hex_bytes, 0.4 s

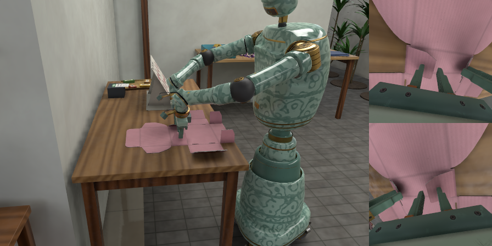R -37 597 1394, 5 94 -34, -13 35 93, 32. L -16 600 1272, -5 94 33, -12 -33 93, 32. Base. Camera 641, 0 40 92, 100 -1 0

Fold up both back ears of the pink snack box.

74E93E4F371D7C86A4B087A172D5258CF7D596EA56800800800
